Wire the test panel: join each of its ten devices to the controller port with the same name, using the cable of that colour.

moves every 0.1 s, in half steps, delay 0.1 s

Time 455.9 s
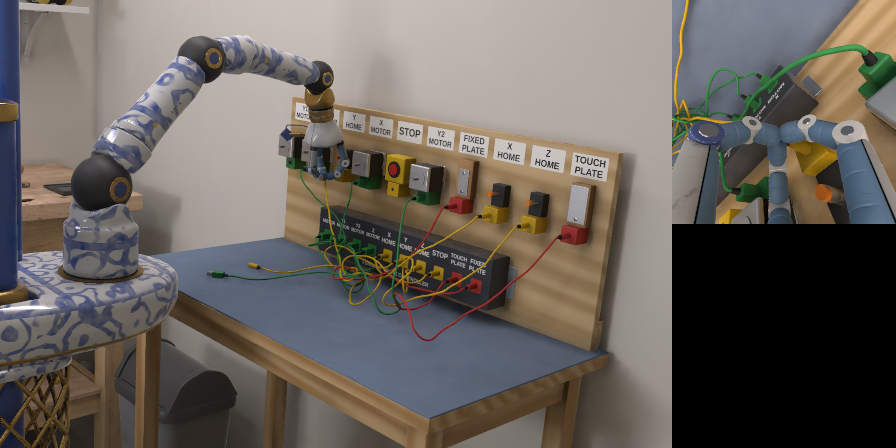C513 R500589763516597520560475576003t500488632i508499633m491497633e432521696

R514496515t500504499i492501496m509503496
R517494513
R518496510
R518502510i491501495m510504495
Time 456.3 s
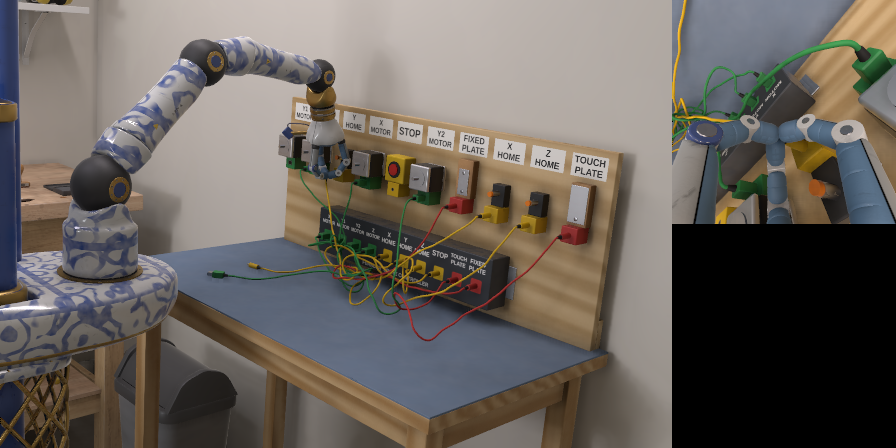C513 R501588764516597520560475576005t500486633i508498634m491496633e433523697

R516504511t500507497i490501494m511503494
R515506512i490500493
R509504506t500508496i489500493m512503493
R502502499t500509496i488500492
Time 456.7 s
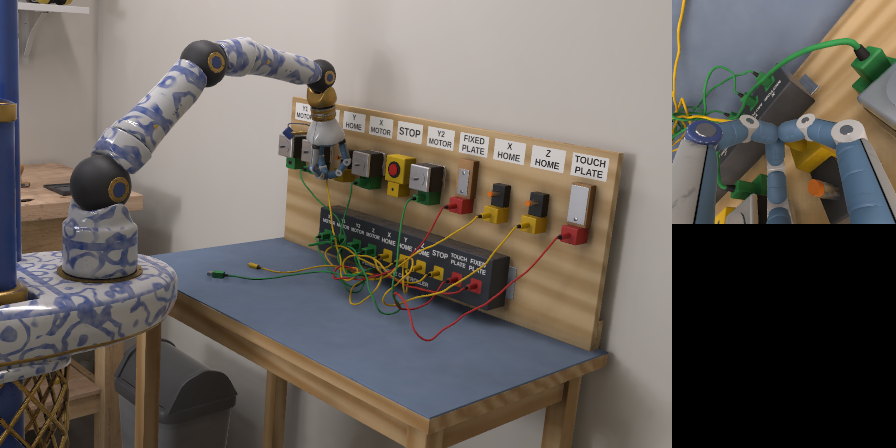C513 R501588764516597520560475576006t500486633i508498634m491495633e434523697

R497502495m513502492
R494500494t500509496i487498491m514500491
R498500497t500508496i487496490m514498490
Rt500508495i486494488m515497488
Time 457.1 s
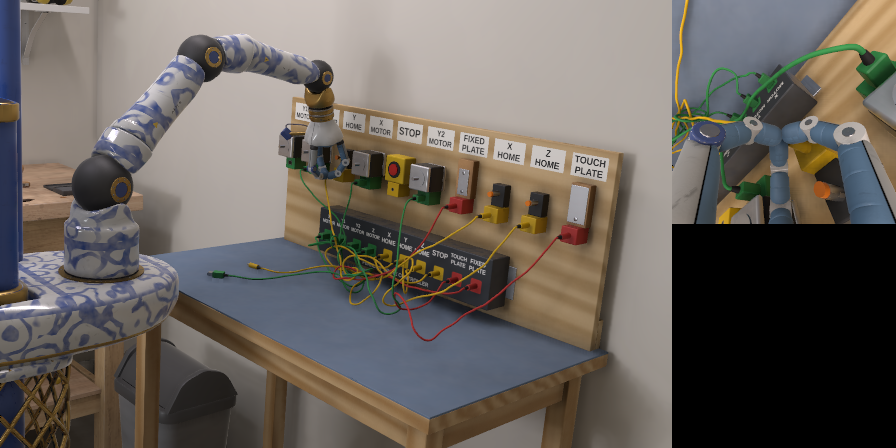C513 R500588763516597520560474576002t500489632i507502635m492500634e432521695

Rt500505497i489495491m512498492
Rt500503499i492497494m509500495
R499498498
R494500494
R488500488i492497494
R489500490
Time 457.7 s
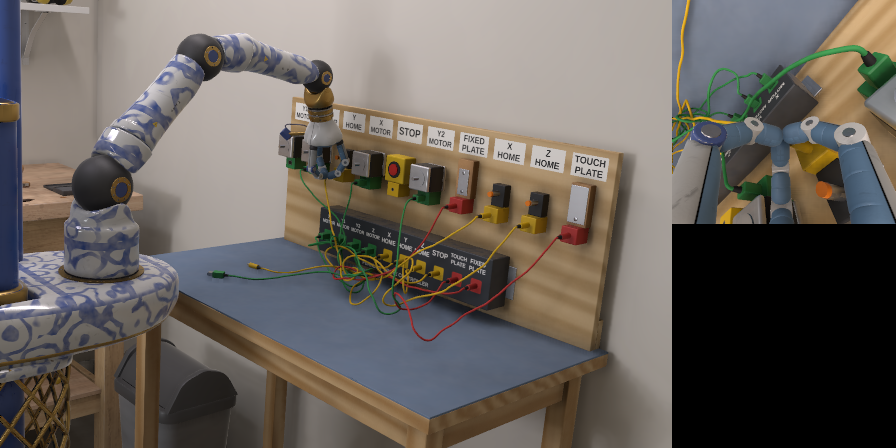C513 R500588763516597520560474576002t500490631i507503635m491501635e431520694

R492498495
Ri492496494m509497494
Rt500502499i491495493m510497493
Rm511496493
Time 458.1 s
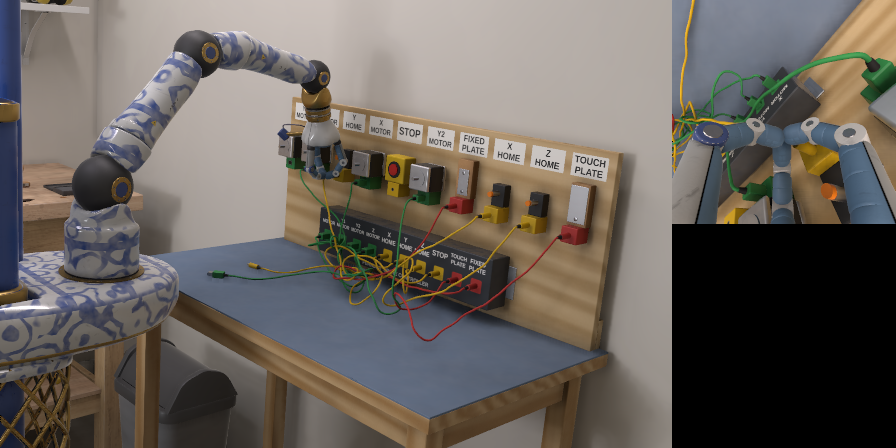C513 R499588762516597520560474576000t500491631i507504635m492502635e430518694

R495500496t500503498i490494492m511496492
R494498494t500504498i489494491m512495492
R494498494m513495491
Rt500504497i488492490m514494490
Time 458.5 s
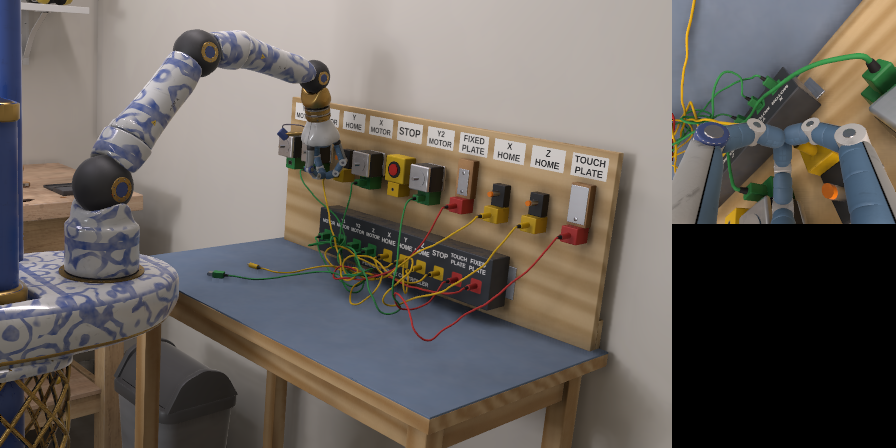C513 R499588762516597520560474576000t500492631i507504635m492503635e429518693

Rt500505497i487492489m515493489
Rt500505496i486491488m515493488
Rt500506496i485491487m516492488
Rm517492487
R499498498t500507495i484490486m517492486
Ri483490485m518491485
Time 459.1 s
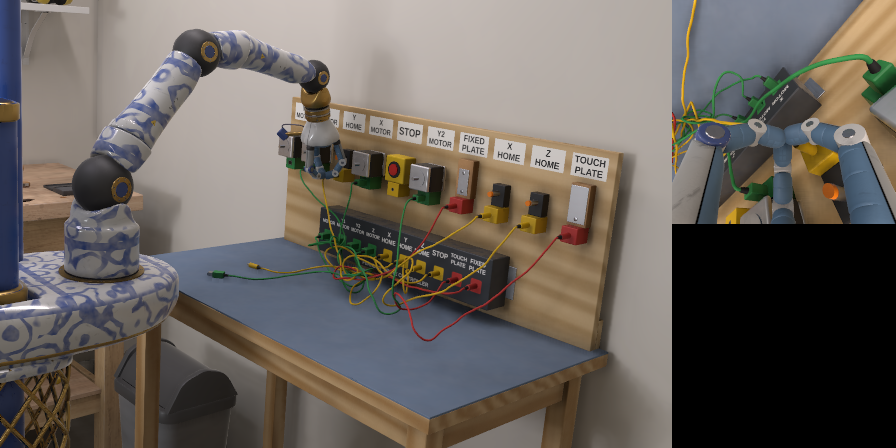C513 R498588761516597520560474576000t500493631i506504635m492503635e429518693

Rt500508494i483490484m519491485
Rt500509493i482490483m520491484
Ri481490483m520491483
Rt500510492i481489482m521491482
R498500501i480489481m521490482
R502500503t500511491i479489480m522490481
R506500506i479489480m523490480
R508500509t500512490i478489479m523490479
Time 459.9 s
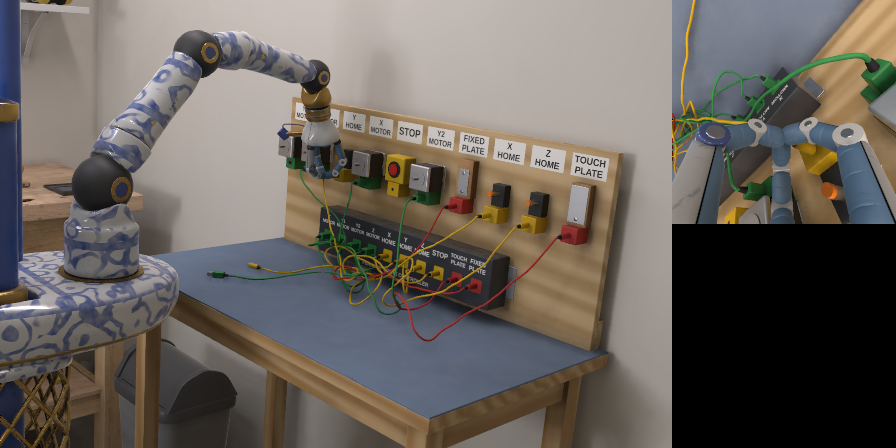C513 R499588762516597520560474576000t500493632i506502635m492501634e430519694

R513504513t500513489i478489478m524490479
R518508517i477490477m524491478
R519508519t500515488i476490477
R519504523t500517487m525493477
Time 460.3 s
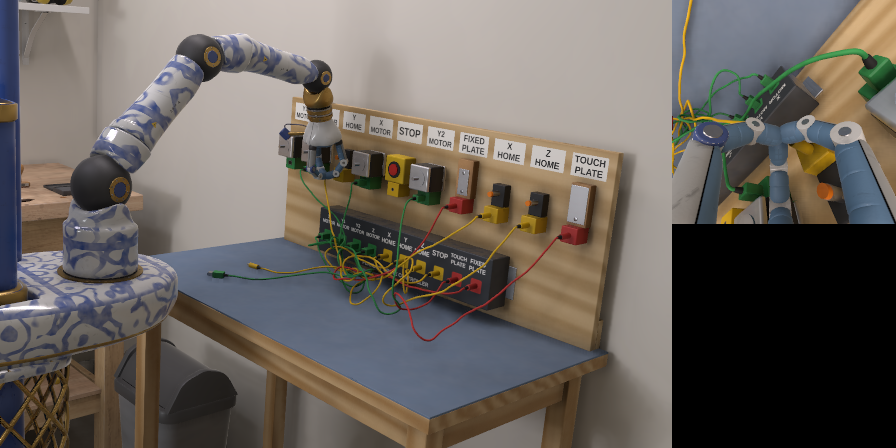C513 R500588763516597520560475576000t500490633i507498634m493497633e432521695

R521500522i475493476
R524494520t500519486i475494476m526495477
R528496518t500520486i474494476
R528504518t500521485i474494475m527495476
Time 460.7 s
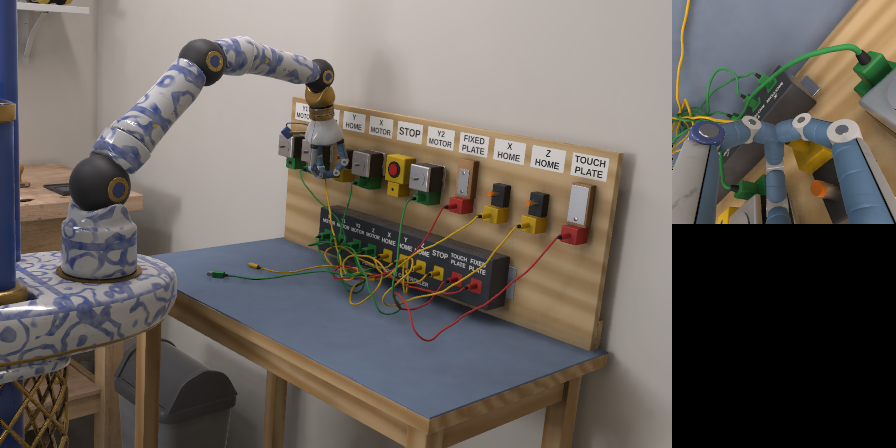C513 R501587764515597519560475576005t500488633i507494633m493493632e433523697

R529506520t500522485i473495474m527496475
R528510523t500523484i473495473m528496474
R518510517i472495472m528496474
R506508506t500524484m528496473
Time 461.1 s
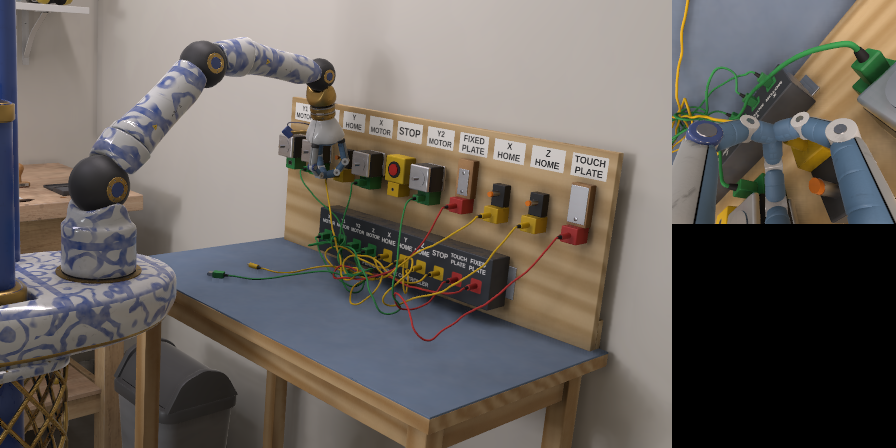C513 R501587764515597519560475576007t500486632i507493633m493492632e434524697

R499506498t500524483i471494471m529495472
R497504495t500524482i471493470m529494471
R499502498i471492469m529493470
Rt500523481i471491467m530492468
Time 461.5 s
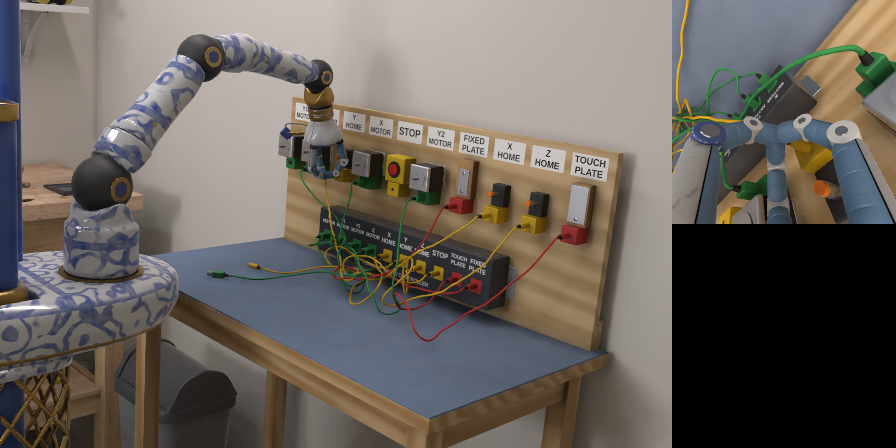C513 R500588763516597520560474576002t500489633i506496633m493495633e431520695

Ri471490467
Rt500523480i470489466m531491467
R501500502i470489465m531490466
R495500496t500523479i470489464m532490465
R488500488i469488463m532489464
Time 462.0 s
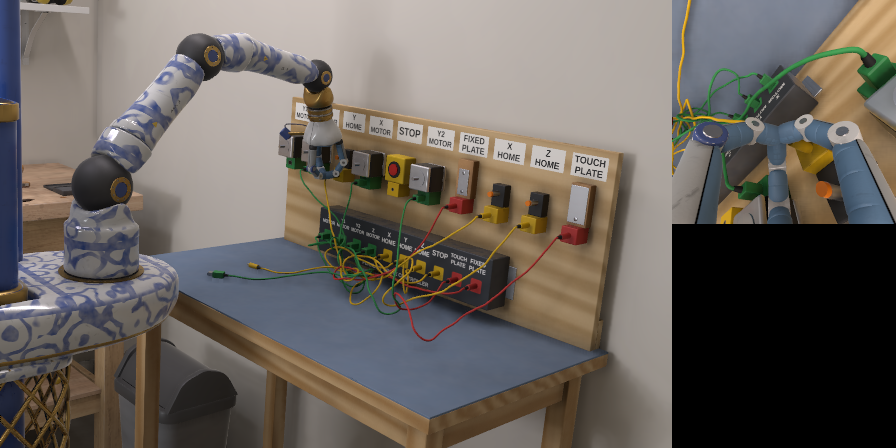C513 R500588763516597520560474576000t500490633i506497633m493496633e431520695

R487500487t500522480i470489466m531490467
R490500492t500523479i469487463m532488464
Rt500524476i468486459m533487460
hold
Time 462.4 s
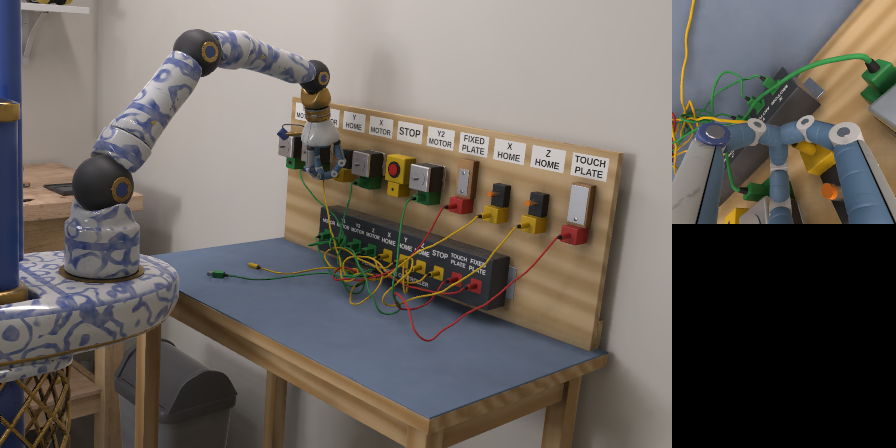C513 R498588762516596520560474576000t500492633i506499634m493498633e430518693

Ri468485459m533486460
Rt500520481i472487467m529488468
Rt500508491i487496485m514496486
Rt500495498i504506496m496505497
Rt500491500i509508499m492508499
Rt500491501i509508500m492509501
Ri506505502m495507502
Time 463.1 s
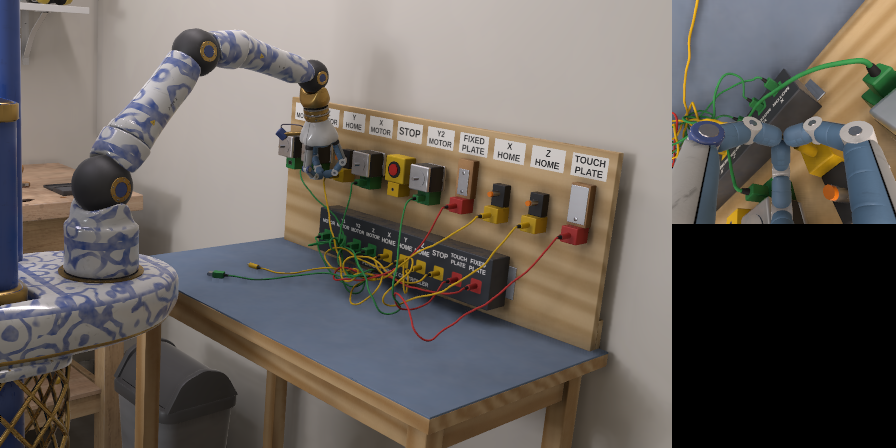C513 R498588761516597520560474576009t500487632i510505631m489504631e429518693

Rt500499500i502502501m498503501
hold
hold
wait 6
R490492492
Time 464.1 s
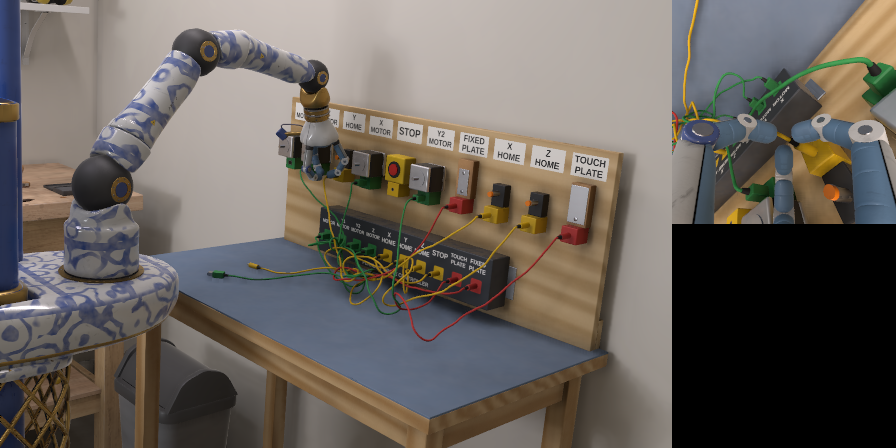C513 R498588761516597520560474576017t500484632i514509633m486508632e429518693

R481484481
R469476470
R458476462500498500500
R451478455498490501500
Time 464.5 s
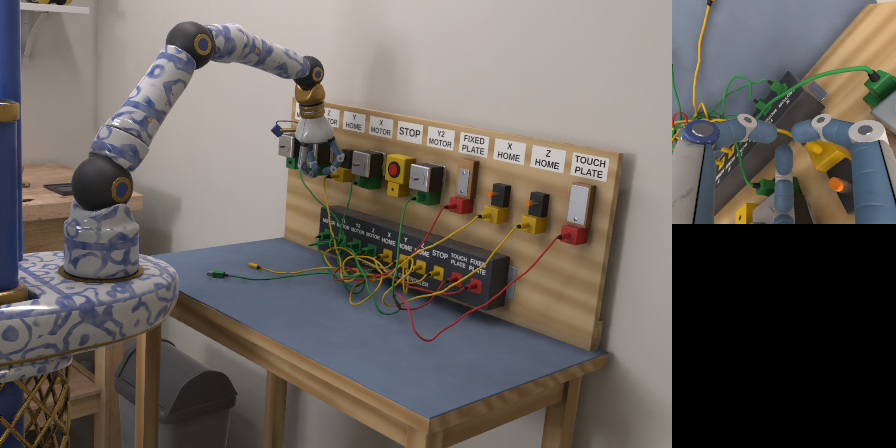C513 R494585757516596520560474576017t500484632i514509633m486508632e426513689

R446482451497480502500
R448492450495468503500
R448504454493456504500
R454524463491446505500
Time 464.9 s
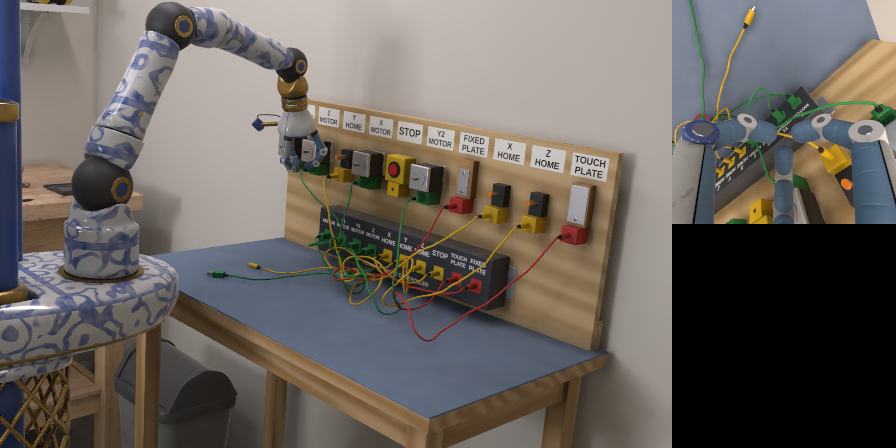C513 R483582747513597521549475584017t500484632i514509633m486508632e418505678

R462542472489440505500
R471558483488434503500
R476566491488432503500
R482570497488430500500
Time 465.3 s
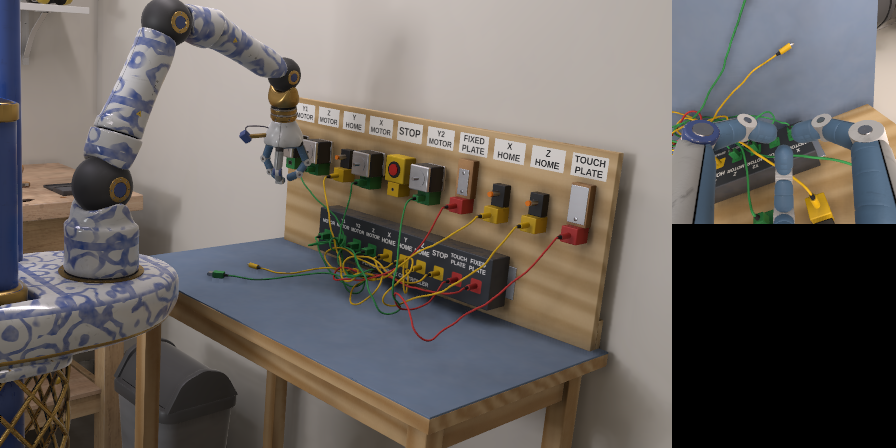C513 R474590741503598517509482598017t500484632i514509633m486508632e418504675

R487570501490430499500
R488570503489432497500
R489570505491434496500
R489566505492438495500
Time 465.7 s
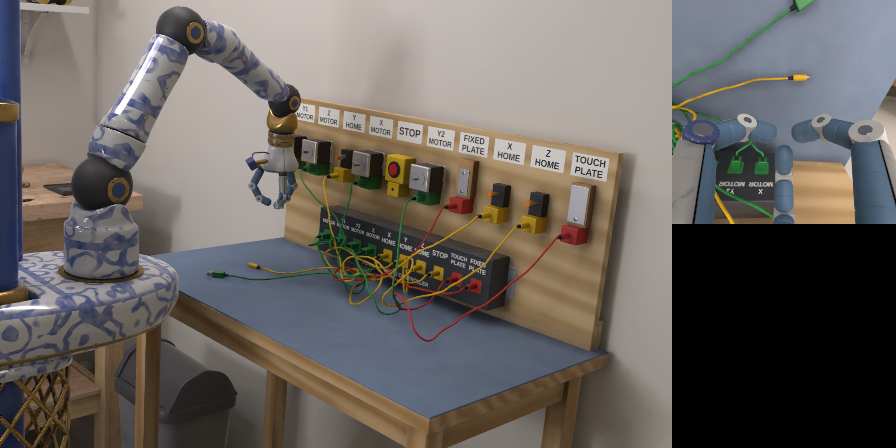C513 R470606741496600508458491591017t500484632i514509633m486508632e425508681

R489560502494444494500
R489554502494450494500
R491548501496458493500e502514522
R492538502498474497500
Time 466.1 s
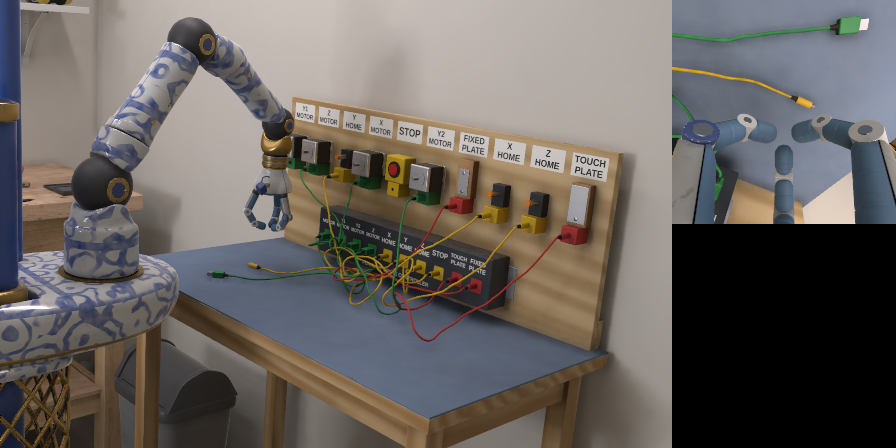C513 R468619741498600501424498565017t500484632i514508633m486508632e429513686

R494528501499490498500
R497516499
hold
hold
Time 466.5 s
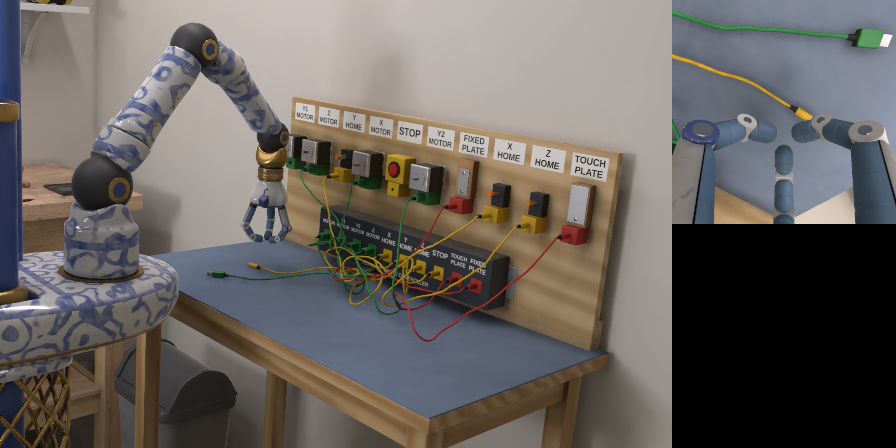C513 R467626742500600500417500555017t500484632i514508633m486508632e429515689

hold
R502510499
R499522498
R499532498500502500500
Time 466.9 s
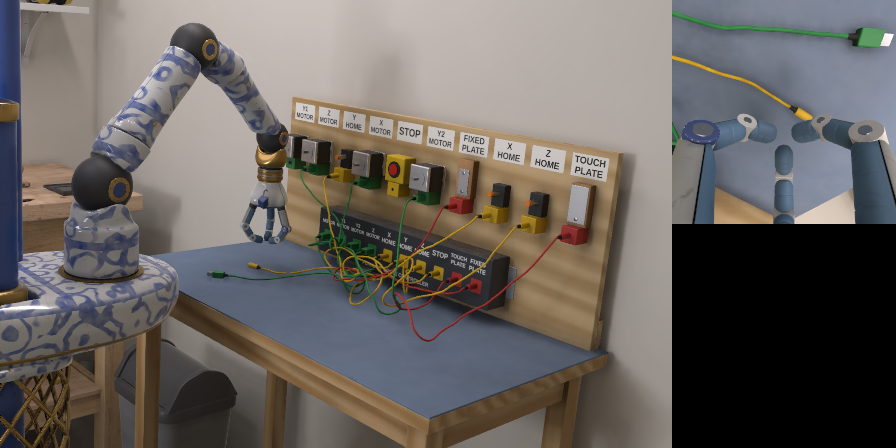C513 R467627742500600500417500556017t500484632i514508633m486508632e429515689

R501540497
R500546496500502500500
R501548497
R499544498
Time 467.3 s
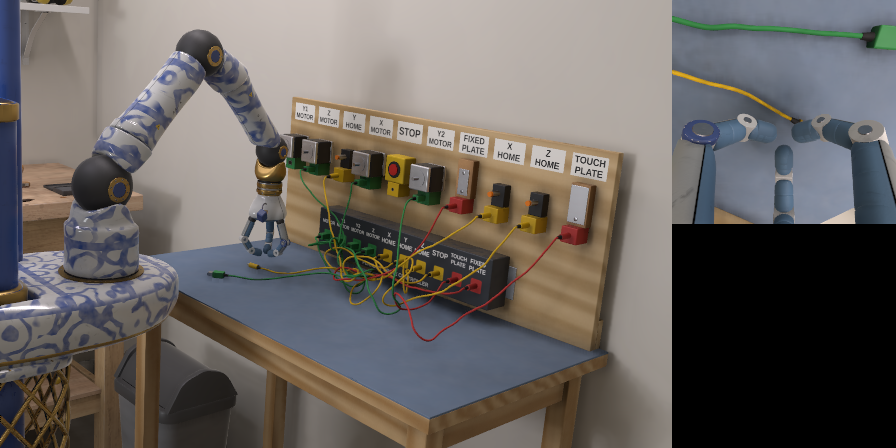C513 R467635741500600500418500557017t500484632i514508633m486508632e432518692

R499536498
R499526498
R500520500
hold
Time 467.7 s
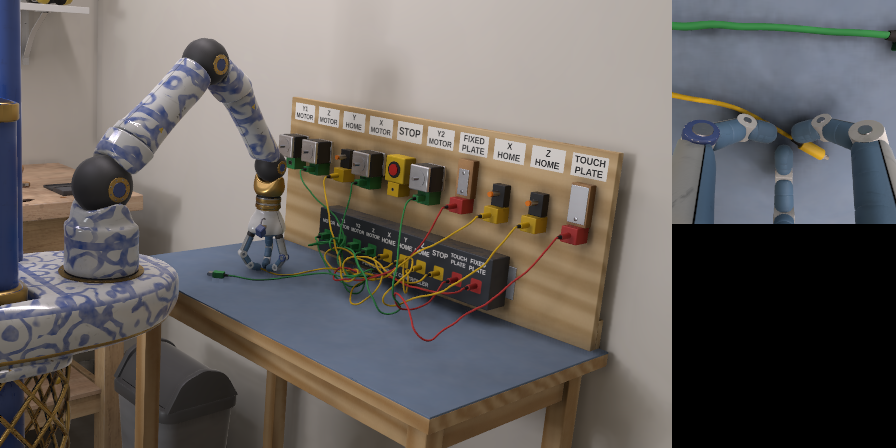C513 R467643741500600500418500557017t500484632i514508633m486508632e434522695

Rt500499502
Rt500498503
hold
Rt500497503i498498500m502499500
Ri496497500m504498500
Rt500498502i496497500
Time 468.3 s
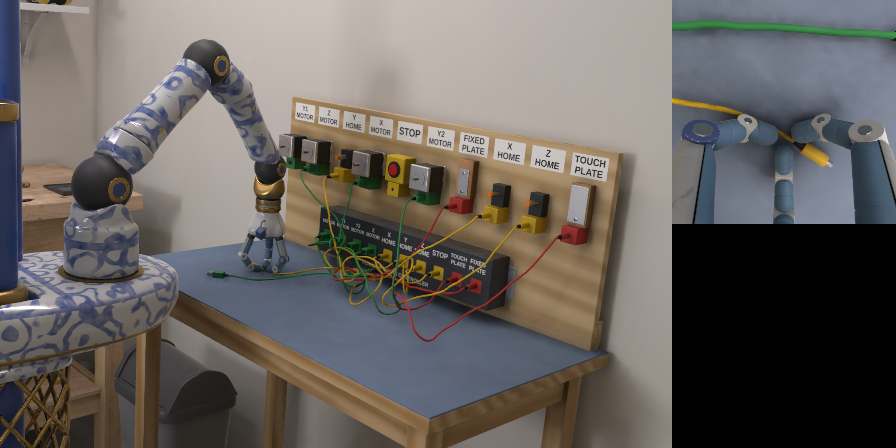C513 R467644741500600500418500557016t500485630i514508633m486508632e434523695

R498506501t500498502i495498500m504498500
Ri495498500m504497500
Ri495498500m504498500
Ri496497500m504498500
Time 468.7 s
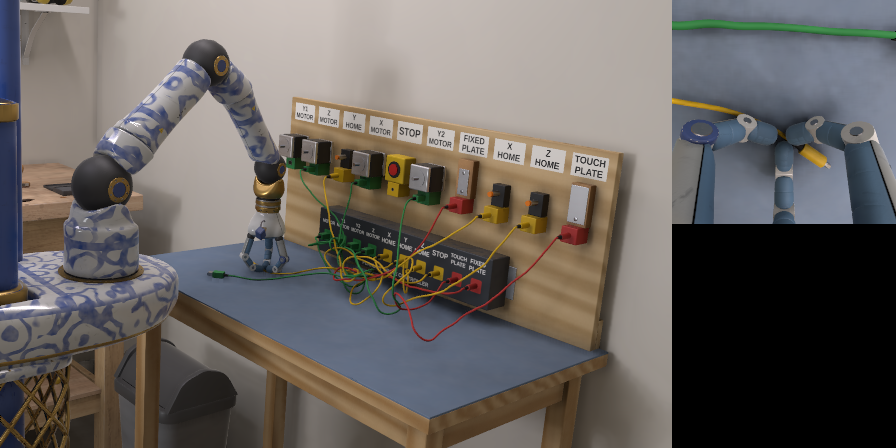C513 R467644741500600500418500557009t500484630i509505633m490506632e434523695

Ri495497500m505498500
Rt500498502
Ri499500499m506497499
hold
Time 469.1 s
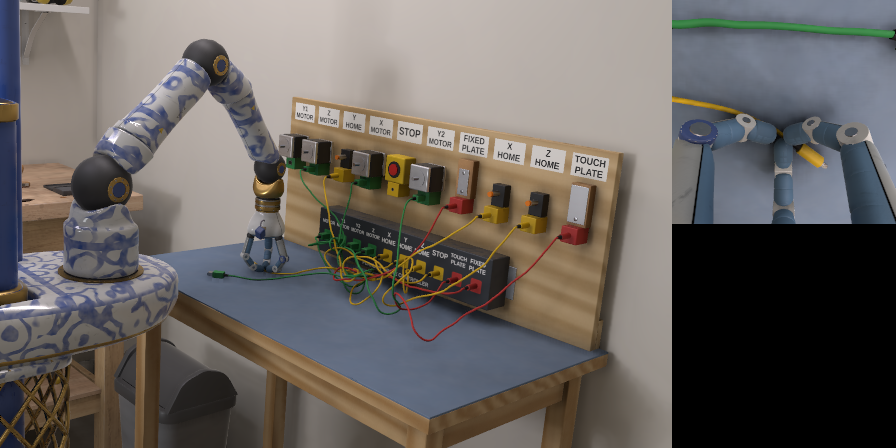C513 R467644741500600500418500557007t500483631i508504634m492504634e434523695

Rm506497499
Rt500500501i496499498m503499498
Rt500503500i492497495m506497495
Rt500505498i489495492m509495492
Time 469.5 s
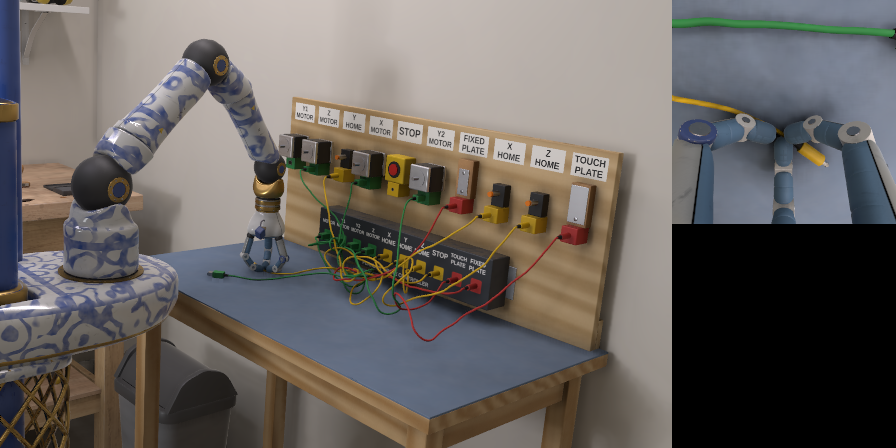C513 R467644741500600500418500557006t500483631i509504634m494503634e434523695

Rt500506498i488494492m510495492
hold
hold
hold
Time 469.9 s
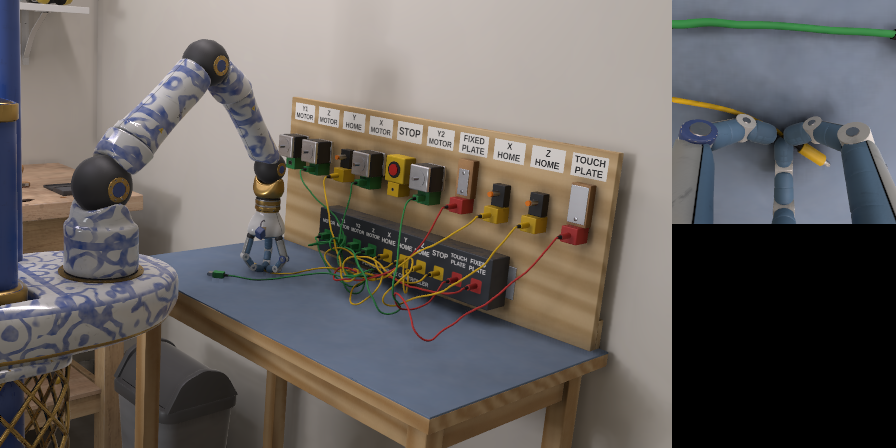C513 R467644741500600500418500557006t500484631i508504633m494503633e434523695

R500498500
R500490500
R500484500i490496493m510497493
R500478500t500500501i492498496m508499496
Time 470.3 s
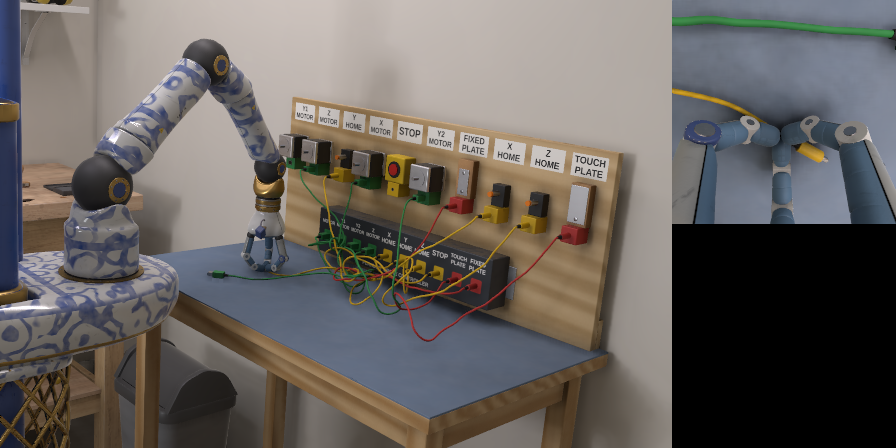C513 R467643741500600500418500557002t500487630i508502633m493501633e434522695

R500472500i493499497m507499497
R500466500
R500462500
R500460500i492498495
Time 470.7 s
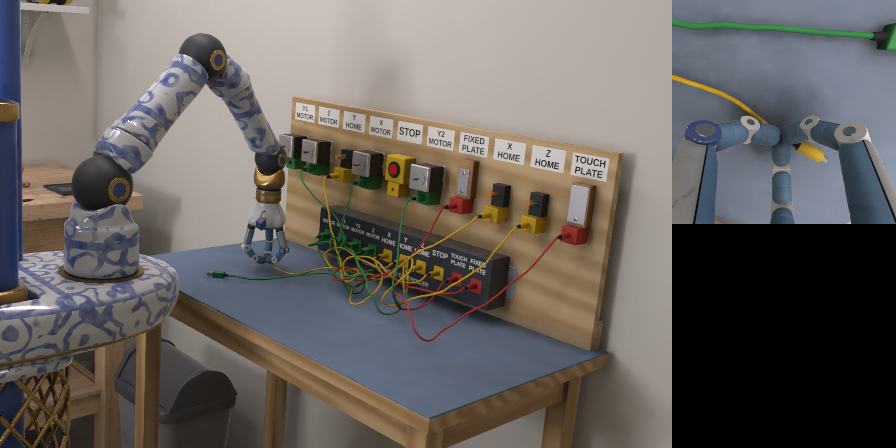C513 R467638741500600500418500557003t500487631i508502634m493501634e432519693

R500464500t500501500m508499495
R500470500
R500484500
hold
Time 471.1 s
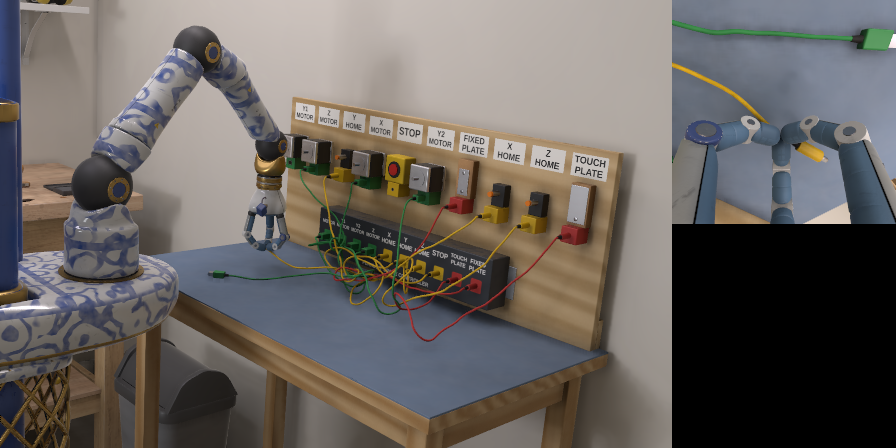C513 R467630741500600500418500557002t500487631i508502634m493501634e430516690

R500500500
hold
R501498497500504500500
R505490492501514502500
R508480486501526502500
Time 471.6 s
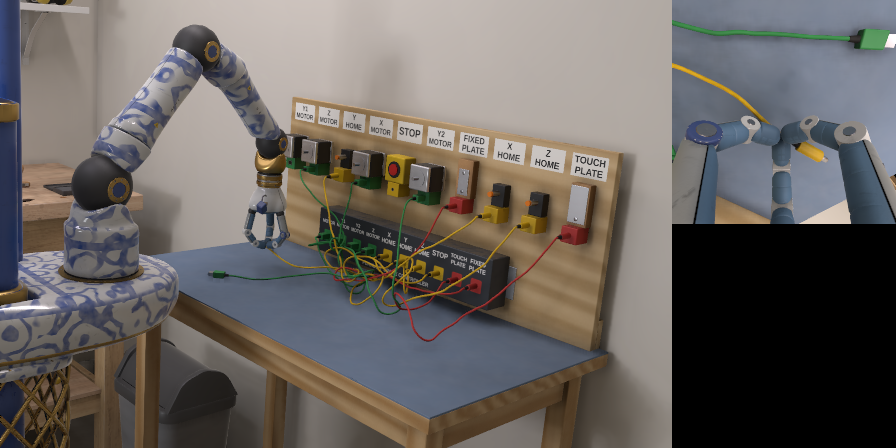C513 R467629741500600500418500558002t500487631i508502634m493501634e430516689

R513468475504536502500
R516458469504544502500
R521448461504550502500
R527442453502554503500i491498495m508498495
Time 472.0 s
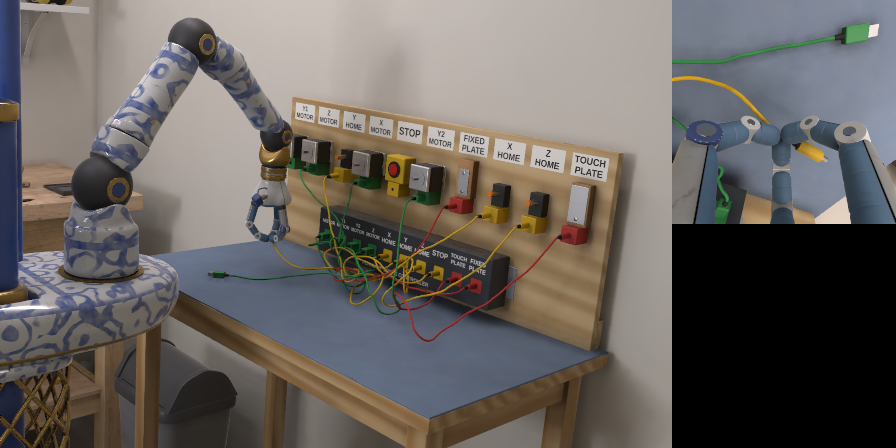C513 R469624737499600502432497573002t500487631i508502634m493501634e428512685

R536436445505556504500t500502499i490497494m509498494
R544434438505558504500m510497494
R551438431506560501500t500503499i489496493m511497493
R557446429504560500500t500504498i488496492m512496492
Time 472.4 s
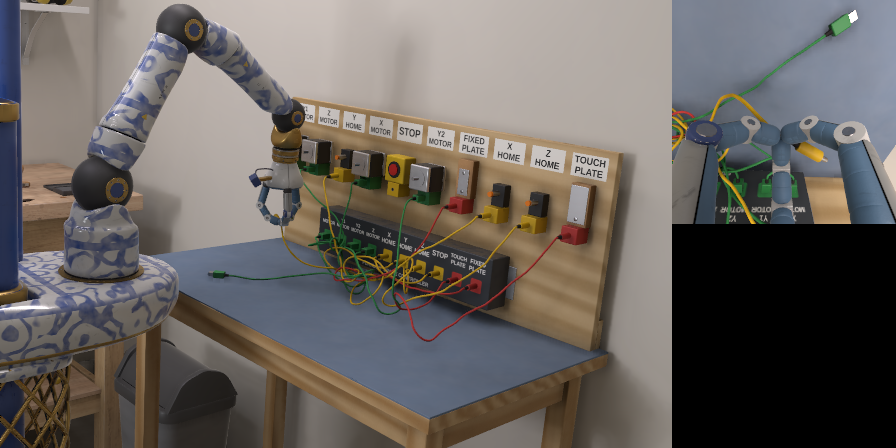C513 R476609724498600507473493596002t500487631i508501634m493501634e424506675

R562452429506560501500t500504498i487496491m513496491
R567456433504560500500i486496491
R577460446504558500500
R583464463503556498500m514496491
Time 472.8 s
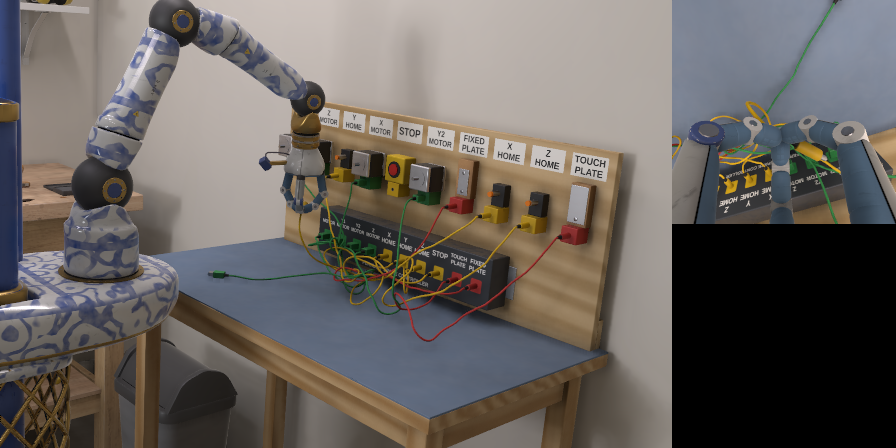C513 R490598709502599512518488598001t500489630i507500634m493500634e423503668

R585474492505552497500t500504498
R577482518504548495500
R562488532502542496500i486496490e529526539
R548494536502536496500
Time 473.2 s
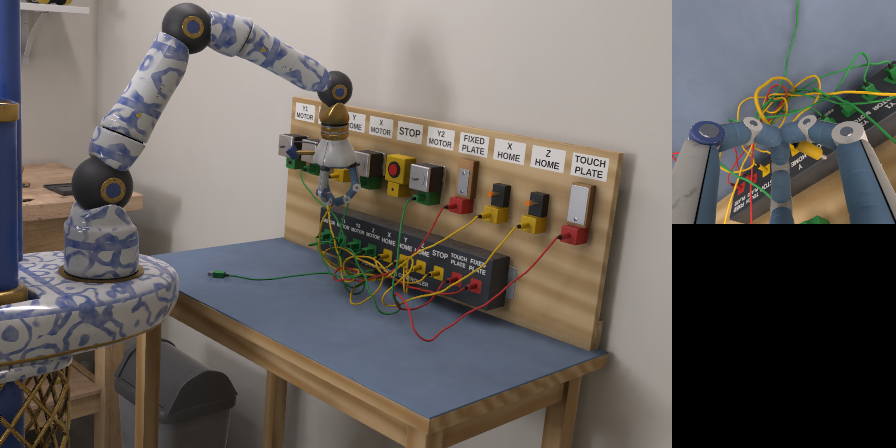C513 R507592706508599513554485583000t500489631i507500634m494499634e430506670

R536498532502524496500
R525498525
R514498515502504499500t500502499i488497493m512497493
Rt500501500i491499495m509499495
